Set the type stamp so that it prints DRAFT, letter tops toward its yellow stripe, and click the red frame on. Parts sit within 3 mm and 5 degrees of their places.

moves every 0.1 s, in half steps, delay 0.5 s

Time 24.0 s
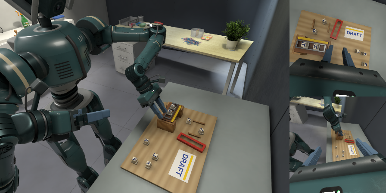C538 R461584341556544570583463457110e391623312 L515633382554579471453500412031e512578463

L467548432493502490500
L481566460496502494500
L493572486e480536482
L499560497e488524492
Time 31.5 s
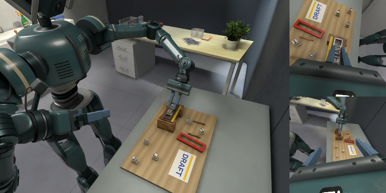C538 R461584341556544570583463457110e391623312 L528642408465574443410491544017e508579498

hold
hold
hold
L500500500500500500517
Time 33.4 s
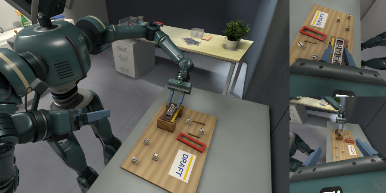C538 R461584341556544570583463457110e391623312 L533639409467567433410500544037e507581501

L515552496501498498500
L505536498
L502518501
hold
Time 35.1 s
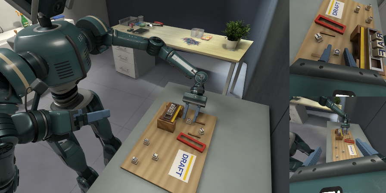C538 R461584341556544570583463457110e391623312 L550660404468567433409500542040e509595479

hold
hold
hold
hold
hold
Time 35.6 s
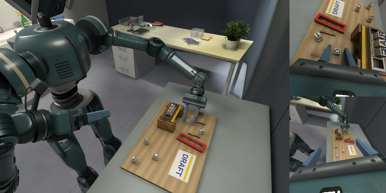C538 R461584341556544570583463457110e391623312 L550660404468567433409500542033e509595479

hold
L500480500500498500500
L500456500500496500500
L497434501500486500500e506452549
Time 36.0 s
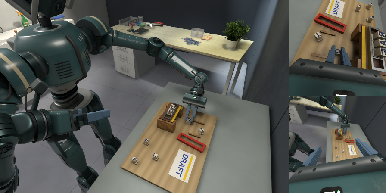C538 R461584341556544570583463457110e391623312 L550660404468567433409500542017e509595479

L493428501502476501500
L490438502502468501500
L488454501502464501500
L487468500500462500500
L487476499499464502500
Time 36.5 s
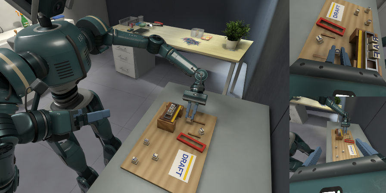C538 R461585341556544570583463457110e391623312 L550652404472567431407500538017e510589485

L489480499501464503500
L491484500504462502500
L489488499504462502500
L488490501502464501500
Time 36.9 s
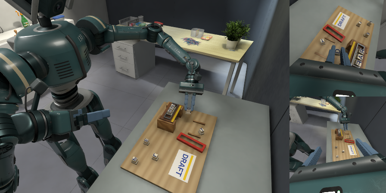C538 R461584341556544570583463457110e391623312 L547641404491568427401500513017e508580499

L491492500501472503500
L496494500501482503500e500458485
L497498501502486501500
L497498501500486500500e500454476
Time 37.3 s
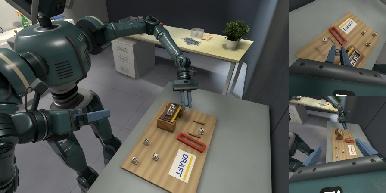C538 R461584341556544570583463457110e391623312 L545637404510569428401499485017e506570503

L497498501500486500500e500454471
L492500498501486503500e500476485
L490498498501482503500
L496496500499476502500
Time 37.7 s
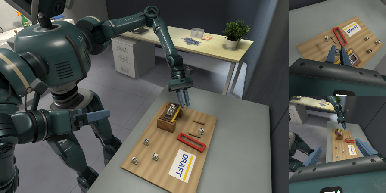C538 R461585341556544570583463457110e391623312 L544636404521569431405498469017e506559500

L498494504500474500500
L494494499500470500500
L490494498499464502500
L491494500499462502500e506522487
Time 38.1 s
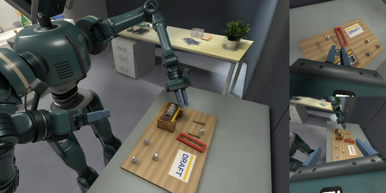C538 R461584341556544570583463457110e391623312 L542636403528570434409498459017e506557499

L491496500499462502500e508512482
L489498499499462502500e511512472
L489498499501462503500
L489500499501462503500
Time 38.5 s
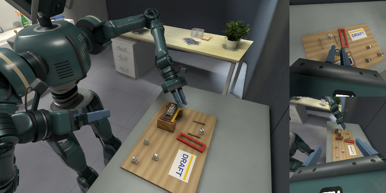C538 R461584341556544570583463457110e391623312 L541635404542570442420497439017e506567503

L489500499501462503500
L489500499499462502500
L489500499500462500500e513502449
L489500499502462501500
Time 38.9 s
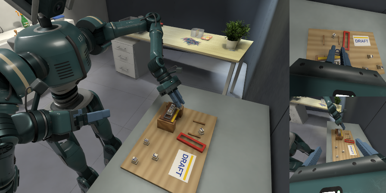C538 R461584341556544570583463457110e391623312 L539634404555571456441496420017e508569498

L491502500501464503500
L491502500499464502500
L491500500499462502500
L489500499499462502500
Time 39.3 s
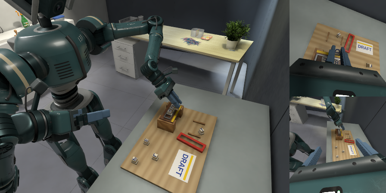C538 R461584341556544570583463457110e391623312 L536634404565571473466495406017e511571489

L489500499499462502500e502504448
L489502499499462502500
L491500500499464502500
L489500499499464502500
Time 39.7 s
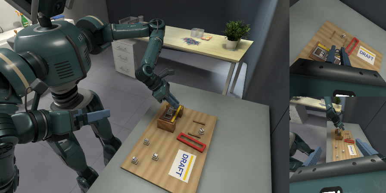C538 R461584341556544570583463457110e391623312 L534634404569572491493495400017e513573478

L489502499500462500500
L489502499500462500500e495502458
L491502500497464501500e494484460
L491500500497464501500e493474457
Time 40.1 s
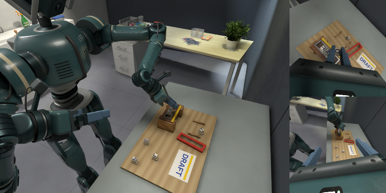C538 R461584341556544570583463457110e391623312 L532634404567573510521494402017e513575468

L490502502499462502500e492482459
L488504501499462502500e488482459
L489504499498462499500e488478459
L489502499498464499500e486474458
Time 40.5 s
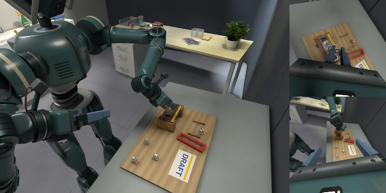C538 R461584341556544570583463457110e391623312 L529634404562574527547493412017e511575459

L491502500498464499500e486476463
L491506500497466501500e489488475
L493506501497472501500e492498479
L493508501500480500500e493498486
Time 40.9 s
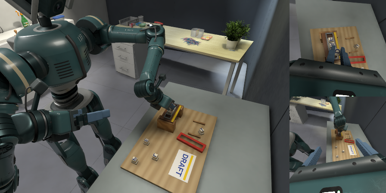C538 R461585341556544570583463457110e391623312 L527635404551574543570492429017e509570450

L496506500500488500500e494496484
L498504499500494500500
hold
hold
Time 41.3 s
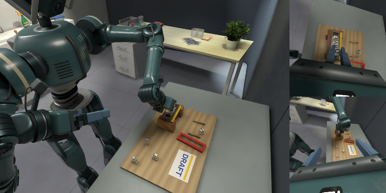C538 R461585341556544570583463457110e391623312 L525636404539575553586491449017e507567444

hold
L500508500
L501516498497498501500
L501518498
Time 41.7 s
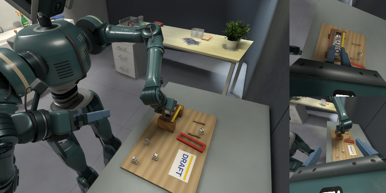C538 R461584341556544570583463457110e391623312 L524637403536575555588491454017e506567442

L500516500499498502500
L498512499500498500500
L500510500
L500506500
L500504500
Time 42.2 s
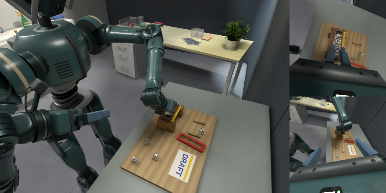C538 R461584341556544570583463457110e391623312 L524640403535576555589491455017e506568441

L499504502502500501500
L498504504504500502500
L499504502513500501500
L499504497519500502500
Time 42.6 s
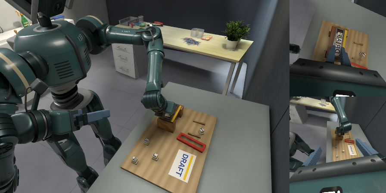C538 R461584341556544570583463457110e391623312 L524642403535576555589491456017e506570441

L501508494519500502500
L501508494514502502500
hold
L501504498
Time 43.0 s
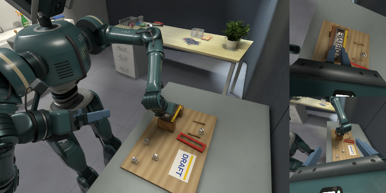C538 R461584341556544570583463457110e391623312 L524642404534574558589494456017e505571439

hold
hold
L500500500
hold
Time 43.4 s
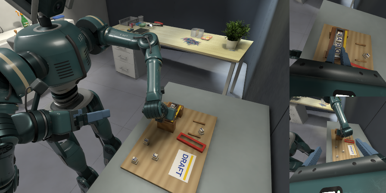C538 R461584341556544570583463457110e391623312 L524644403533568566589500455017e502574434

L500500500500500500517
hold
hold
hold
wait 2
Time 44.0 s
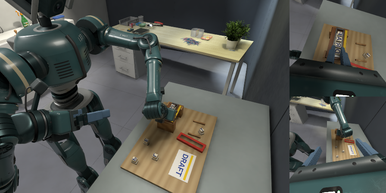C538 R461584341556544570583463457110e391623312 L524644403533568566589500455017e502574434

L502480496500502500500
L510460492500506500500
L532454484501518498500
L552462478503530499503
L563478474503536499500
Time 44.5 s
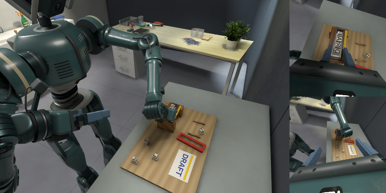C538 R461584341556544570583463457110e391623312 L524644403533568566589500455034e502574434

L565492477503536499500
L567498478501538498500
L569500479501538498500
L567502478501538498500
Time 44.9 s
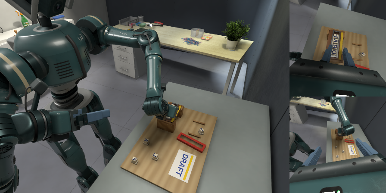C538 R461584341556544570583463457110e391623312 L529637400540567562585500447034e502569434

L567504478501536498503
L565518479501536498500
L559538481501534498500
L540558485501524498500e505544504
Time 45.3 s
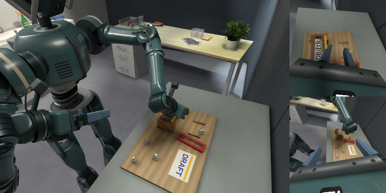C538 R461584341556544570583463457110e391623312 L543635395556566550567500426037e503567435

L521568492498512499500e500554500
L506560496498506499500e498548495
L501540498
L498520499
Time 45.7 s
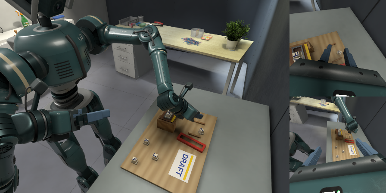C538 R461584341556544570583463457110e391623312 L558637391568565534544501410040e504569437

hold
hold
L504510502500498500500
L510522502499496502500
